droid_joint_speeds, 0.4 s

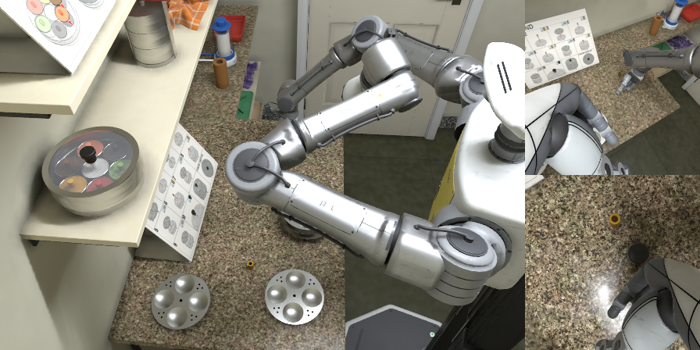R joints 72 52 -109 72 127 -45 63, 620 -313 943, -43 69 -58, 45 -39 -80, 16, tips 15 28 134, 17 74 135, 7 47 80, -11 43 71. L joints 93 18 -53 133 81 -96 152, 341 -196 1385, -37 -51 -78, -88 -7 47, 13, tips 15 -30 134, 16 -71 136, 7 -47 80, -11 -44 71. Torso joints 940. Base. Camera 221 687 2141, 28 -57 -77, -92 -40 -4

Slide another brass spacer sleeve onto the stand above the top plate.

[0.01, -0.03, -0.12, -0.09, -0.27, 0.55, -0.14, 0.84, 0.000, 0.000, 0.000, 0.000, 0.000, 0.000, 0.000, 0.000, 0.000, 0.000, 0.000, 0.000, 0.00, 0.00, -0.01, 0.00, -0.01, 0.00, 0.00, 0.87, 0.000, 0.000, 0.000, 0.000, 0.000, 0.000, 0.000, 0.000, 0.000, 0.000, 0.000, 0.000, -0.001, 0.000, 0.000, 0.000]
